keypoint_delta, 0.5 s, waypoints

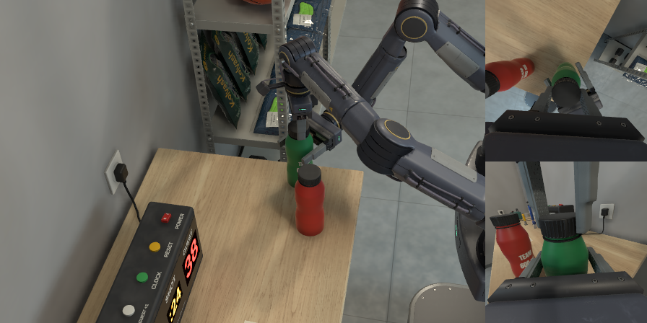R 39 1179 1206, -77 11 -63, -63 0 77, 81. L 54 1108 1217, -1 100 0, -10 0 99, 52. Camera 1305, -6 71 71, 100 8 0

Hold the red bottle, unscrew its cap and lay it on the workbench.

R497500504522501480490501503 L499503499503499525500499477
